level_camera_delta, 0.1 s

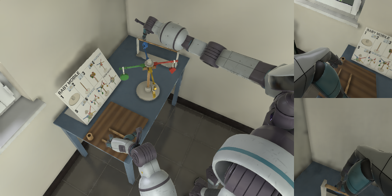R 5 1054 1247, -31 94 14, 43 0 90, 7, tips 21 37 154, 24 74 156, 9 55 85. L -106 1029 435, 5 72 69, 98 -19 12, 119, tips 21 14 152, 30 -130 154, 6 -130 154. Base. Camera 1251, 1 84 55, 100 -2 0

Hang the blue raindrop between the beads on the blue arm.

R503461507500500500493t500505498i500494499m500500500 L500500500t500500500 B500500500
